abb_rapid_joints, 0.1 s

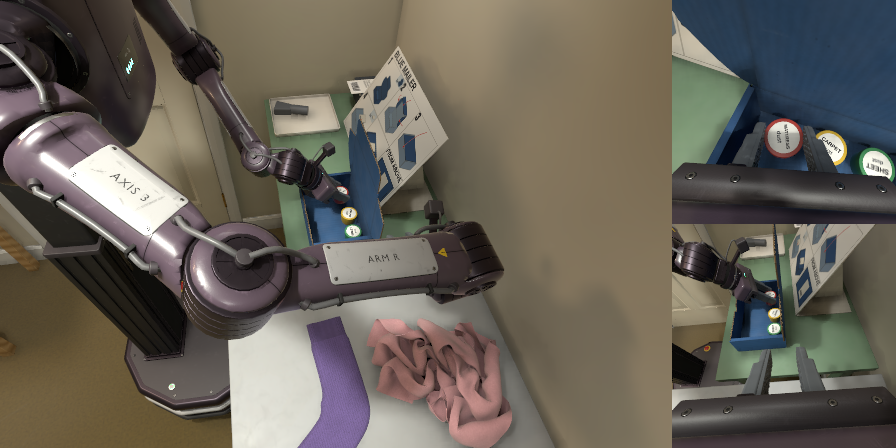R joints 67 41 -80 55 -69 39 -171, 563 -192 240, -5 76 -64, 100 6 0, 28. L joints 17 20 -72 78 44 -57 -129, 499 107 57, 65 23 -72, 32 -95 -1, 43. Torso joints 894. Base. Camera 350 -600 855, 12 59 -80, 99 -14 5
T_ROB_R: MoveAbsJ [66.9,41.3,-80.0,54.7,-68.6,38.9,-171.4], vmax, fine, tool0;
T_ROB_R: g_MoveTo 28.1;
T_ROB_L: MoveAbsJ [16.9,19.8,-71.6,78.3,43.5,-57.3,-128.7], vmax, fine, tool0;
T_ROB_L: g_MoveTo 42.9;
Set_torso [894.0];
Set_base [0.0,0.0,0.0];

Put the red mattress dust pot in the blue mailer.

T_ROB_L: MoveAbsJ [16.3,18.2,-69.7,73.8,40.3,-53.8,-126.6], vmax, fine, tool0;
T_ROB_L: g_MoveTo 29.8;
Set_base [-0.1,0.0,0.0];
